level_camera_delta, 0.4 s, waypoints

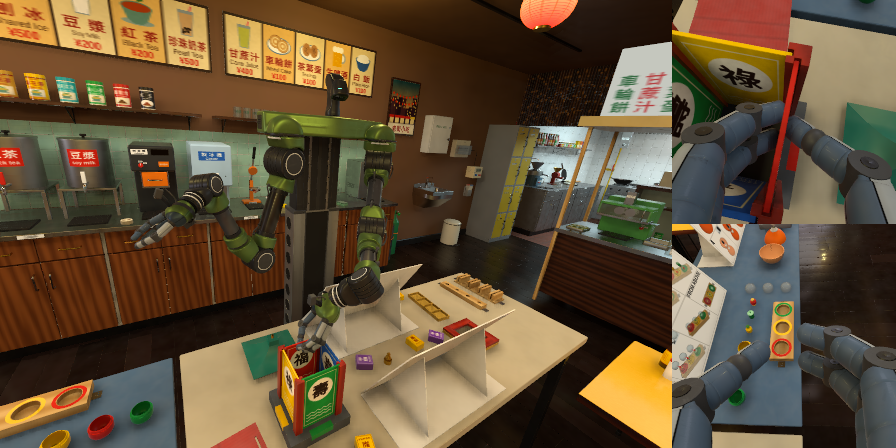R -495 309 689, -67 56 -48, -58 0 82, 20, tips 0 -19 146, 12 18 146, -12 18 146. L -52 545 610, -51 74 -44, -61 4 79, 0, tips 0 8 145, 12 -6 146, -12 -8 146. Base. Camera 722, 2 31 95, 100 -7 0

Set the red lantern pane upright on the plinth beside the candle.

R500500500500499500499t500500500i500500500m500499500 L500501500500500499510t500507501i500492501m500492501 B500500500
